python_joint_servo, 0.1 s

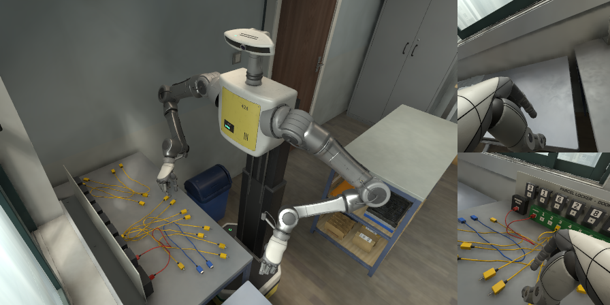R joints 3 67 -67 127 -11 -32 88, 345 -207 113, -9 34 -94, 96 26 0, 17, tips 15 27 134, 17 74 135, 7 47 80, -11 43 71. L joints -34 53 -30 132 -18 -57 92, 300 369 118, 9 -15 -98, -86 -50 0, 18, tips 15 -27 135, 16 -75 136, 7 -47 80, -11 -43 72. Torso joints 916. Base. Camera 845 701 1146, -55 -57 -61, -74 67 4
right.servo_j([0.044, 1.170, -1.173, 2.218, -0.200, -0.565, 1.528])
right.gripper.move(0.017)
right.move_thumb(0.015, 0.027, 0.134)
right.move_index(0.017, 0.074, 0.135)
right.move_middle(0.007, 0.047, 0.080)
right.move_ring(-0.011, 0.043, 0.071)
left.servo_j([-0.597, 0.927, -0.521, 2.299, -0.311, -0.998, 1.609])
left.gripper.move(0.018)
left.move_thumb(0.015, -0.027, 0.135)
left.move_index(0.016, -0.075, 0.136)
left.move_middle(0.007, -0.047, 0.080)
left.move_ring(-0.011, -0.043, 0.072)
torso.move(0.916)
base.move(0.000, 0.000, 0.000)

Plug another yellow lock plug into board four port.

right.servo_j([0.177, 1.185, -1.282, 2.188, -0.097, -0.456, 1.421])
right.move_index(0.016, 0.074, 0.135)
left.move_index(0.016, -0.074, 0.136)
left.move_middle(0.006, -0.047, 0.081)
